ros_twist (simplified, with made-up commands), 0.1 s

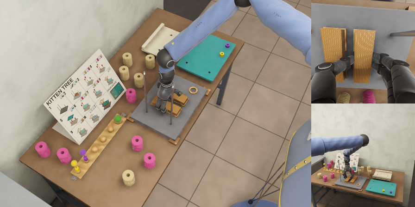R 746 -335 61, -1 0 -100, 17 99 0, 43, tips 0 -33 176, 15 32 178, -15 32 178. Base. Camera 425 588 1501, 22 -52 -83, -93 -37 -1

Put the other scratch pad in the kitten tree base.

twist: {linear: {x: 0.000, y: 0.000, z: 0.000}, angular: {x: 0.00, y: 0.00, z: 0.00}}
gripper: {position: 0.044}
thumb: {thumb_x: 0.000, thumb_y: -0.069, thumb_z: 0.012}
index: {index_x: 0.000, index_y: 0.057, index_z: 0.010}
middle: {middle_x: 0.000, middle_y: 0.057, middle_z: 0.011}
cmd_vel: {linear: {x: 0.000, y: 0.000}, angular: {z: 0.00}}
